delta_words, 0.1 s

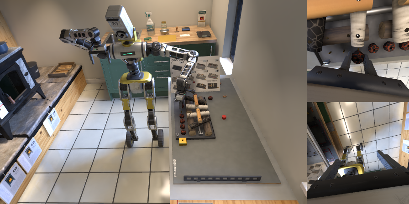R -428 605 1338, 0 100 0, -100 0 6, 110. L 127 957 1214, 0 100 1, -40 1 -92, 33. Base. Camera 1037, -5 60 80, 100 9 0

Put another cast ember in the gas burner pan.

R right 0 L down 18 near 1 tipaway 0 close 10 B500500500
